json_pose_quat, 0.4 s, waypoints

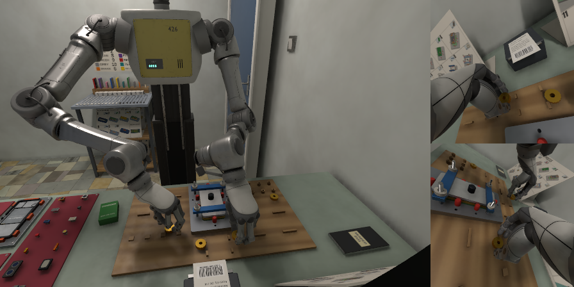R 606 -5 41, -1 0 -100, 50 87 0, 35, tips 14 25 134, 25 76 135, 7 77 135, -11 43 72. L 691 189 60, 0 0 -100, -97 -25 0, 22, tips 15 -30 134, 26 -68 136, 7 -68 134, -11 -46 60. Base. Camera 1088 63 544, -88 14 -45, 15 99 1
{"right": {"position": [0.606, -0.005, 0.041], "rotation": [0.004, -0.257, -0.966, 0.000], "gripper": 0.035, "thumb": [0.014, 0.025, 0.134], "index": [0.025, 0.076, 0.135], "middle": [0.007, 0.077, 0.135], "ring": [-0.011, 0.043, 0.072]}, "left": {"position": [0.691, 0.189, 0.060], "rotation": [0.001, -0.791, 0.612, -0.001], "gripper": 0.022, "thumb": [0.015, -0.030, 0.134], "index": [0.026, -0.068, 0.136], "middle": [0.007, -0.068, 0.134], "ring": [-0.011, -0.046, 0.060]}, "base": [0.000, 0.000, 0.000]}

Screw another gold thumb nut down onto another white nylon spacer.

{"right": {"position": [0.606, -0.005, 0.039]}, "left": {"position": [0.648, 0.189, 0.095], "rotation": [0.000, -0.719, 0.695, -0.001], "gripper": 0.007, "thumb": [0.016, -0.046, 0.129], "index": [0.024, -0.058, 0.133], "middle": [0.006, -0.062, 0.132], "ring": [-0.011, -0.047, 0.060]}}
